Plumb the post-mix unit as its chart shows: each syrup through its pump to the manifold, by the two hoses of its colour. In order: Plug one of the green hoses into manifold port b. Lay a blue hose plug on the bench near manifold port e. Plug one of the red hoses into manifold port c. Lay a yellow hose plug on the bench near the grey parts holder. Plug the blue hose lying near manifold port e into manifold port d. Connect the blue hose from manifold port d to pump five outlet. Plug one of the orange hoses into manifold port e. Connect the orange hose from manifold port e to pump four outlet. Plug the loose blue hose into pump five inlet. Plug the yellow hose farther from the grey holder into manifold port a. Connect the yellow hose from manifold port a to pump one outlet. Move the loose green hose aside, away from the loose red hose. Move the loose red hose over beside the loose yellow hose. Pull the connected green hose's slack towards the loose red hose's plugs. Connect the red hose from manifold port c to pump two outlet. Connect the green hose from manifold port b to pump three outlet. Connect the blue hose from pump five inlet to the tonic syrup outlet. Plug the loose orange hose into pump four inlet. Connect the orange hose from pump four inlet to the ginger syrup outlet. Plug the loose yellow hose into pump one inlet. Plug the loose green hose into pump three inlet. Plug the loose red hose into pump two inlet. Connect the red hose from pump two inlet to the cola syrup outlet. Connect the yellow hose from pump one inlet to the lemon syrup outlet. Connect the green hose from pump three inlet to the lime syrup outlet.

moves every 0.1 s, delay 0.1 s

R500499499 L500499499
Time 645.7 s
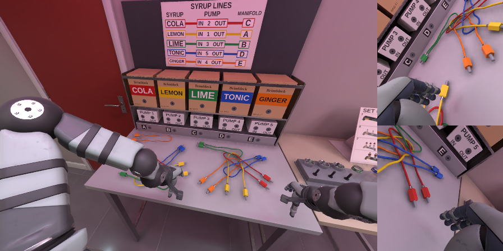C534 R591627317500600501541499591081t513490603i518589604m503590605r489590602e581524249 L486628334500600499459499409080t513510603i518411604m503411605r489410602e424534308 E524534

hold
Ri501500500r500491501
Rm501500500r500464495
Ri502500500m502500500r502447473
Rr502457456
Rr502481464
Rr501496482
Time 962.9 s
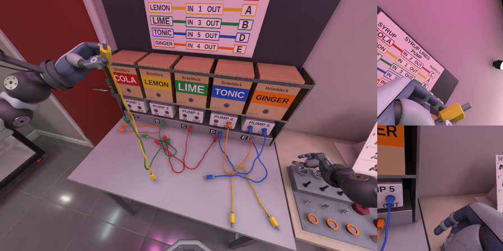C544 R602613320464577553583500556017t513519605i513559605m506536562r492534556e621594223 L455525330593490465470531410005t512474604i513450604m505462553r492464547e380547259 E500545

hold
Lt505468484
hold
hold
hold
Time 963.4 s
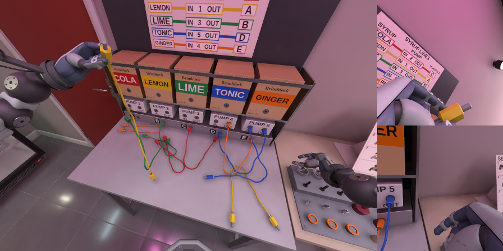C544 R602613320464577553583500556017t513519605i513559605m506536562r492534556e621594223 L455525330593490465470531410005t511474604i513450604m505462553r492464547e380547259 E500545

hold
hold
hold
hold
hold
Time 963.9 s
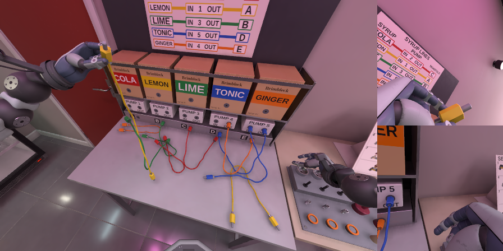C544 R602613320464577553583500556017t513519605i513559605m506536562r492534556e622594223 L455525330593490465470531410005t511474604i513450604m505462553r492464547e380547259 E500545

hold
hold
hold
hold
hold
hold
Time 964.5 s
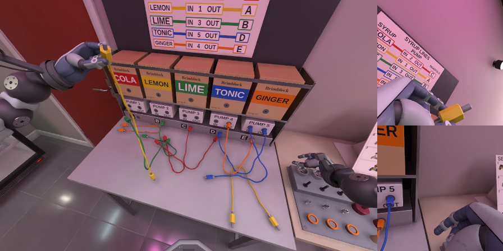C544 R602613320464577553583500556017t513519605i513559605m506536562r492534556e621594223 L455525330593490465470531410005t510474604i513450604m505462553r492464547e380547259 E500545

hold
hold
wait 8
Li506527486
hold
hold
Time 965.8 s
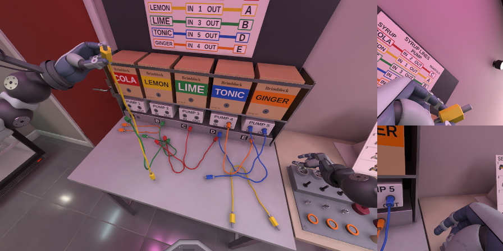C544 R602613320464577553583500556017t513519605i513559605m506536562r492534556e621594223 L455525330593490465470531410005t510474604i513450605m505462553r492464547e380547259 E500545

Lt507469485i506526486
Lt506470486i505526487
hold
Lt507471487i505525488
hold
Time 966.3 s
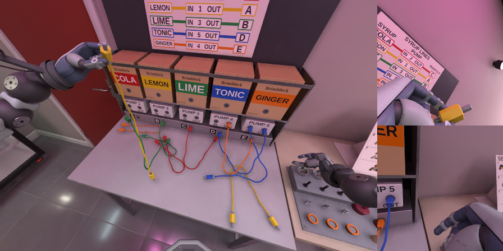C544 R602613320464577553583500556017t513519605i513559605m506536562r492534556e621594223 L455525330593490465470531410005t510474604i514450605m505462553r492464547e380547259 E500545

Lt507472487i504524488
Lt506473488
Li504524489
Li504524488
Lt506472487
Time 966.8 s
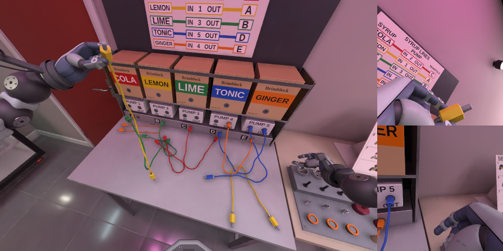C544 R602613320464577553583500556017t513519605i513559605m506536562r492534556e621594223 L455525330593490465470531410005t510474604i514449605m505462553r492464547e380547259 E500545

hold
hold
Li505525488
hold
hold
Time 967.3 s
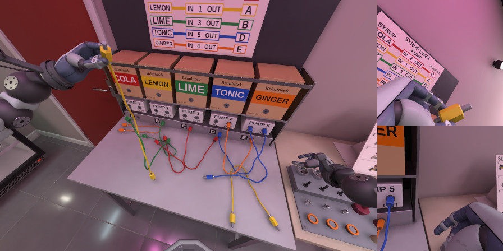C544 R602613320464577553583500556017t513519605i513559605m506536562r492534556e621594223 L455525330593490465470531410005t510474604i513449605m505462553r492464547e380547259 E500545

hold
hold
B502507500
B506520500
B510534500
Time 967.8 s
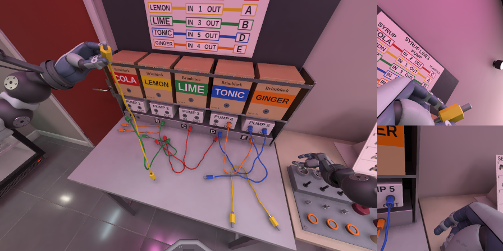C544 R602614320463576553583501556017t513519605i513559605m506536562r492534556e620594223 L455525330593490465470531410005t511474604i513449605m505462553r492464547e379547260 E500545

B513544500
B514548500
B513546499
B511537499
B507522500
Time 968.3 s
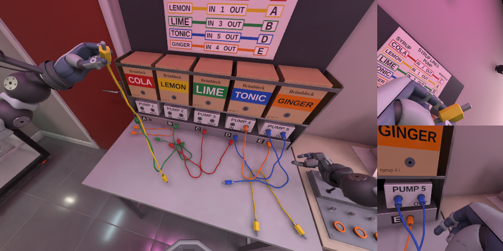C544 R602613320464577553583500556017t513519605i513559605m506536562r492534556e624593222 L455526330593489465470531410005t511474604i513449605m505462553r492464547e381547259 E500545

hold
hold
hold
hold
hold
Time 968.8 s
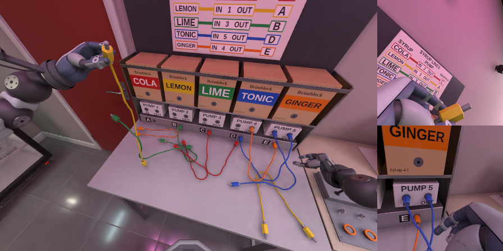C544 R602614320463576553583501556017t513519605i513559605m506536562r492534556e620594222 L456525329593490465469531410005t511474604i513449605m505462553r492464547e379547260 E500545

hold
hold
hold
hold
hold
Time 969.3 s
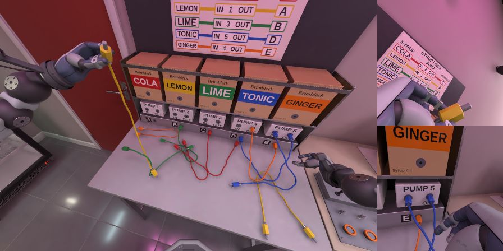C544 R602613320464577553583500556017t513519605i513559605m506536562r492534556e622594222 L455525330593489465470531410005t511474604i513449605m505462553r492464547e380547259 E500545

Lt505473488i505524488
hold
L496500499498500501500
L489502500494501504500
L481503501490502508500t505472487i505525488
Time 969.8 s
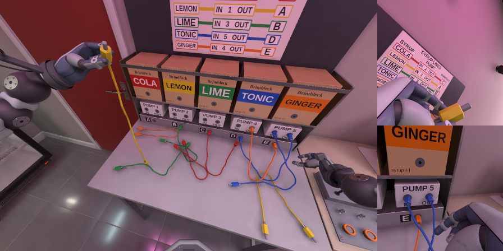C544 R602613320464577553583500556017t513519605i513559605m506536562r492534556e622594222 L455525330593490465469529409005t511474604i513449605m505462553r492464547e380547259 E500545

L474504502487502511500
L470505503485503513500
L469505503484504514500
L473505503486504513500
L480504503489503510500
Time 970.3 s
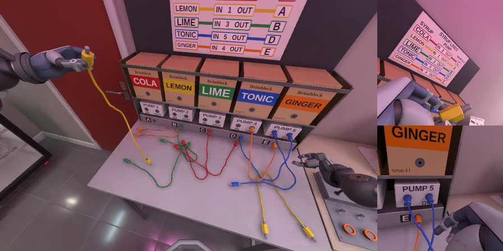C544 R602613320464577553583500556017t513519605i513559605m506536562r492534556e622594223 L441528332592500462462500408005t510473604i513449605m505462553r492464547e379547257 E500545

L487502501493502507500t506474489i505524489
Lt505481493i503517493m500500499r500499500
Lt504488496i502511496
hold
Lt503486496i502513496
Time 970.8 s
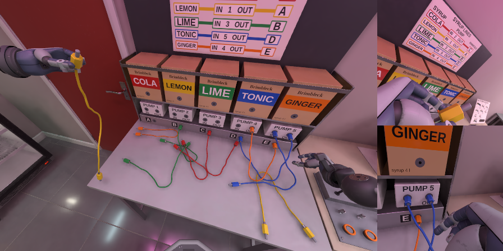C544 R602613320464577553583500556017t513519605i513559605m506536562r492534556e622594222 L435530333591505459460485410006t511474604i513448605m505462552r492463547e380546259 E500545

Li502514495
Lt502485495
L500499500
hold
hold
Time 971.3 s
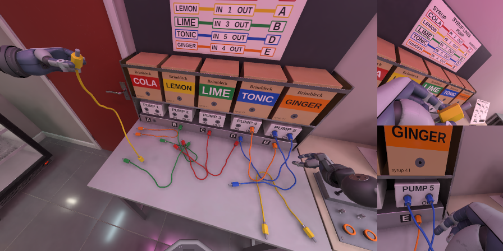C544 R602613320464577553583500556017t513519605i513559605m506536562r492534556e622594223 L435530333591505459460485410006t511474604i513448605m505462552r492463547e380546260 E500545

hold
hold
hold
hold
hold
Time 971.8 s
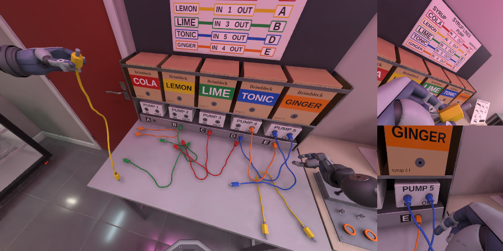C544 R602613320464577553583500556017t513519605i513559605m506536562r492534556e622594223 L435530333591505459460485410006t511474604i513448605m505462552r492463547e381546260 E500545

hold
hold
hold
hold
hold
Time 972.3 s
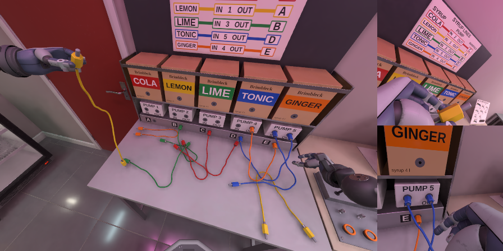C544 R602613320464577553583500556017t513519605i513559605m506536562r492534556e622594223 L435530333591505459460485410006t511474604i513448605m505462552r492463547e380546260 E500545

hold
hold
hold
hold
hold
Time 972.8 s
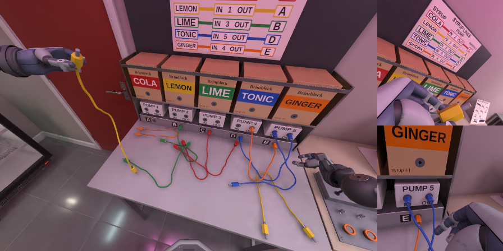C544 R602613320464577553583500556017t513519605i513559605m506536562r492534556e622594223 L435530333591505459460485410006t511474604i513448605m505462552r492463547e380546260 E500545

hold
Lt502486495
hold
L501500499499499500500
L502500503497496502500
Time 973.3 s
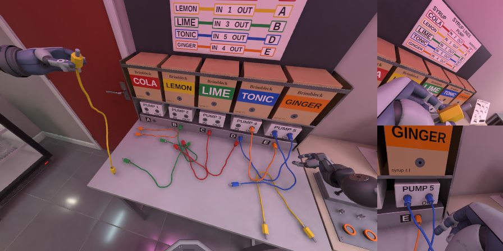C544 R602613320464577553583500556017t513519605i513559605m506536562r492534556e622594223 L435530333591505459460485410006t510474604i513448605m505462552r492463547e380546260 E500545

L504500508494492504500
L506501513490489506500
L507501516488486507500
L508501518487485507500
L507502518487485506500t503483494i503517493
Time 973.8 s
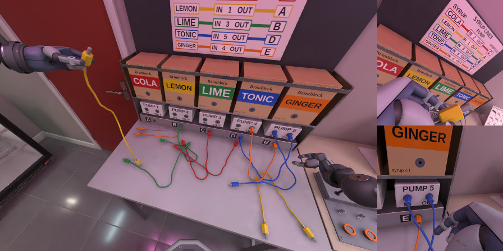C544 R602613320464577553583500556017t513519605i513559605m506536562r492534556e622594223 L437531339595507470473472408006t510474604i513448605m505462552r492463547e384538257 E500545

L507502518487485504500t503484495i503516494
L507502518486485504500t503483494i503517493
L507505518486485503500t504484495i503515494
L507507518487484503500
L505513519487484503500t504486496i502513495
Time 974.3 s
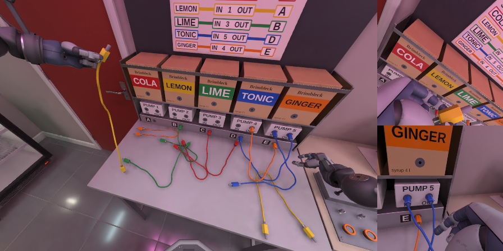C544 R602613320464577553583500556017t513519605i513559605m506536562r492534556e622594223 L441533351599512497504446416005t509473603i514449605m505462552r492463547e392527257 E500545

L503519518488484503500
L500528516491484503500t505486496
L497535513495485505500
L493540508498488507500
L491541505500490507500t505482494i502516494
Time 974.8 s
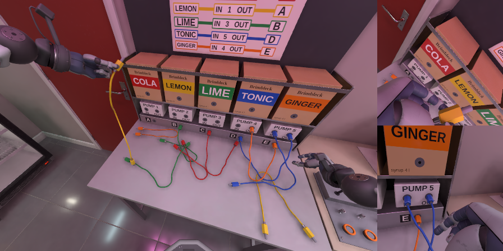C544 R602613320464577553583500556017t513519605i513559605m506536562r492534556e621594222 L442546362595521523531433433006t509474604i514449605m505462552r492463547e400520259 E500545

L491542504501491508500t505485495i501513495
L491542504501491508500
L491542504500491508500t505482494i502516494
L491542505499491509500t505484495i503515495
L493541506500490509500t504486496i502513496
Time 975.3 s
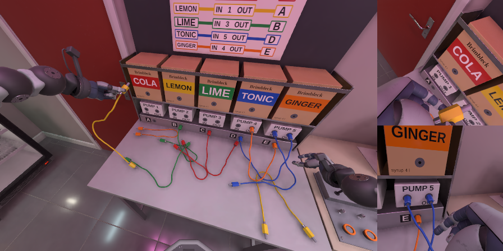C544 R602613320464577553583500556017t513519605i513559605m506536562r492534556e621594223 L437570365586534539551439440006t510474604i513449605m505462552r492463547e402519261 E500545

L494541506500490510500
L495541508501490511500i502514495
L496541510501489512500
L499541512502489512500t504484494i503516494
L500540514502489513500t503486495i501514495
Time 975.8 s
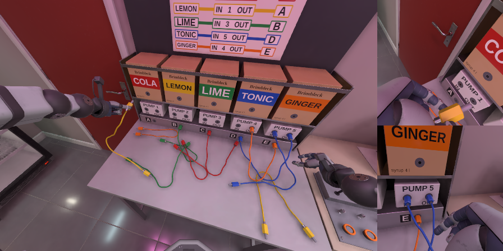C544 R602613320464577553583500556017t513519605i513559605m506536562r492534556e621594223 L434593371569549554573452451006t511474604i514448605m505462552r492463547e411520272 E500545

L500540514502489514500i501514495
L501539515502488515500t504485495i502516494
L501539516501489514500t504481493i503519492m500500501
L502540517499490513500t504478491i503522490
L503541517498492511500t505475489i505524488
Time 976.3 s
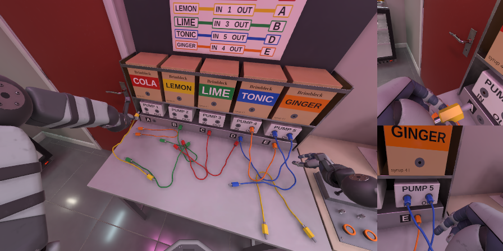C544 R602614320464577553583500556017t513519605i513559605m506536562r492534556e621594222 L433615380542561567591475466005t511474604i513448605m505462552r492463547e429529292 E500545

L505542518497495509500t504478491i504521491
L505542519495498506500t505480493i502520492
L506541520494501503500t505485495i502515495m500500499
L506536521495502501500t505481493i503518493
L506531520497502501500t505478491i504522490
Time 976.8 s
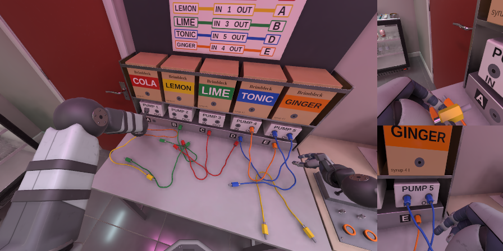C544 R602614320464577553583500556017t513519605i513559605m506536562r492534556e621594222 L436639390528571564596486474005t511473604i513448605m506462553r492463547e443551306 E500545

L506524519t505475489i505525488
L505519518t505472487i506527486m500500501
L503512514t504479492i503521491
L502508509t503487496i502514495m500499500
L500503504500500500500
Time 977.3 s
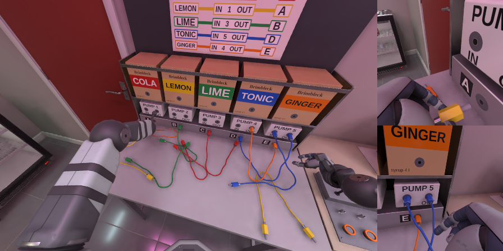C544 R602614319464577553583500556017t513519605i513559605m506536562r492534556e621594222 L439652400528574561595486473005t511473604i513449605m506462553r492463547e447569310 E500545

hold
hold
hold
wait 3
L498499498
hold
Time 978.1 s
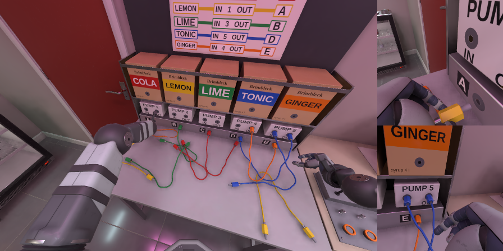C544 R602613320464577553583500556017t513519605i513559605m506536562r492534556e621594222 L439653402528574561595486473006t511474604i513449605m506461552r492463547e448572310 E500545

hold
hold
L499499501498499500500
L500499504496498501500
L501500505495498501500
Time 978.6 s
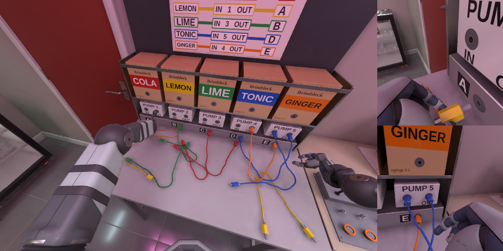C544 R602613320464577553583500556017t513519605i513559605m506536562r492534556e621594222 L439652402527575560596486474006t511474604i513449605m506461552r492463547e448572310 E500545

L502499506494498501500
L500499504495498501500
L501499502497499501500
L500499502
L500498503
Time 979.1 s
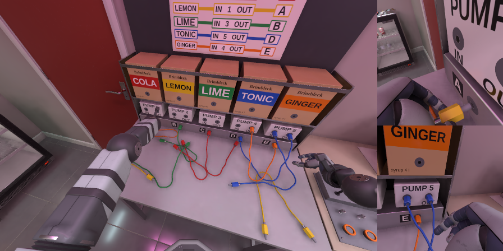C544 R602613320464577553583500556017t513519605i513559605m506536562r492534556e621594222 L440653405524580555597486478006t511474604i513449605m506461552r492463547e452581309 E500545

L500499502502500499500t502485495m500501501
L500499501504499499500
L499499501507499498500
L500500500508499498500t504484495i503516494
Lt504481493i503519492
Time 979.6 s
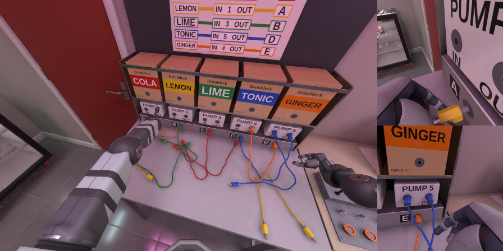C544 R602613320464577553583500556017t513519605i513559605m506536562r492534556e621594222 L440653407525577559597486478005t509474604i513449605m506462553r492463547e452584309 E500545

L500498500503500499500t506478491i504522490
L500498500t506475489i505524488
Lt507473488i506527486
L501498500500500500500t507470486i506530484
L501498500502500500500t510461476i509538473
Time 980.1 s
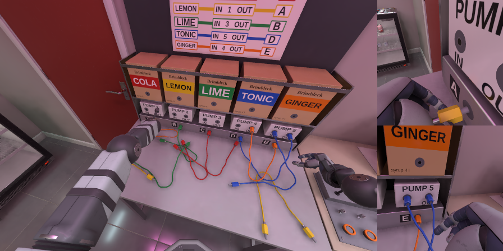C544 R602613320464577553583500556017t513519605i513559605m506536562r492534556e621594222 L440653407525574563597486478004t509473603i513449605m506462553r492463547e452583310 E500545

L502498500506500498500t511458472i510541469
L503497500509499497500t511457470i510542467
L504497501511499497500t512458471i511543466
L505498501513499497500t512460472
L505498502515498496500
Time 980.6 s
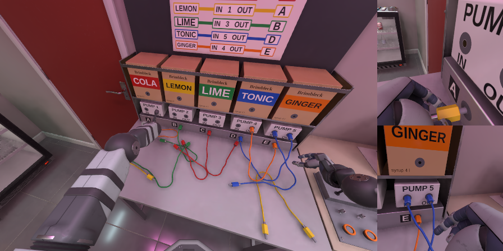C544 R602613320464577553583500556017t513519605i513559605m506536562r492534556e621594222 L441653408526566570597485479001t507468602i513445605m506462553r491463547e451581310 E500545

L506497504514499496500
L507496506508500497500
L508494508
L509494509
L510494509t514465475
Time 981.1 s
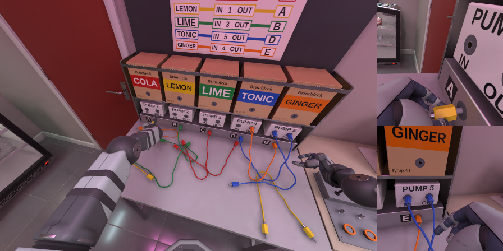C544 R602613320464577553583500556017t513519605i513559605m506536562r492534556e622594223 L443653409526554580596484479000t504464600i512442605m506462553r492463547e451584310 E500545

L510494510
L511495511
L511494511
L512494512
L513493513
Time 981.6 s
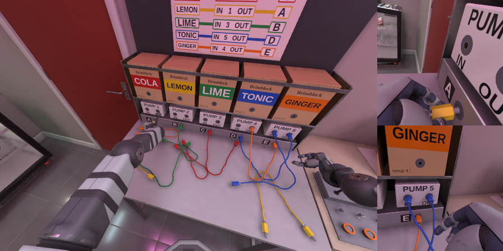C544 R602613321464577553583500556017t513519605i513559605m506536562r492534556e622594224 L444653411525554580597484480000t502462599i512440605m506462553r492463547e454588311 E500545

L513493513
L513493513
hold
L512493513t517470478r500501499
hold
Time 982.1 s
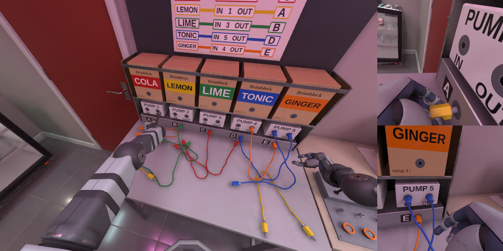C544 R602613321464577553583500556017t513519605i513559605m506536562r492534556e622594225 L445653412525555580597484481000t501460598i512439605m506462553r492463548e455590310 E500545

hold
L507495508
L502497504t517470480i512551469
L497500499t514479488i509544478m500500502r500501501
L494501495t510500501i503522495m500501506r500502505
